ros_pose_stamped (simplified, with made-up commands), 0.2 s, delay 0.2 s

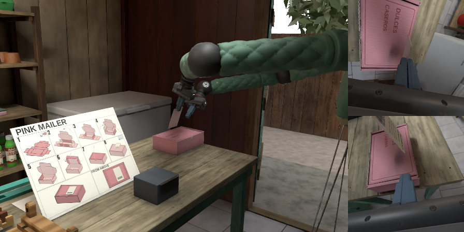R 896 14 131, 5 77 -64, 100 -6 0, 0. L 875 147 197, 34 -2 -94, 94 -7 34, 0. Base. Camera 25 1490 538, 53 -81 -23, -83 -55 2
right_pose: {position: {x: 0.8961, y: 0.0142, z: 0.1314}, orientation: {x: -0.660, y: -0.620, z: -0.310, w: 0.290}}
right_gripper: {position: 0.0000}
left_pose: {position: {x: 0.8748, y: 0.1466, z: 0.1969}, orientation: {x: 0.721, y: 0.671, z: 0.118, w: 0.125}}
left_gripper: {position: 0.0002}
base: {forward: 0.0000, left: 0.0000, turn_left: 0.000}

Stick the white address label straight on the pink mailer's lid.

right_pose: {position: {x: 0.8959, y: 0.0164, z: 0.1313}, orientation: {x: -0.660, y: -0.620, z: -0.310, w: 0.289}}
left_pose: {position: {x: 0.8685, y: 0.1367, z: 0.1649}, orientation: {x: 0.721, y: 0.671, z: 0.119, w: 0.127}}
left_gripper: {position: 0.0004}
base: {forward: 0.0001, left: -0.0001, turn_left: -0.001}
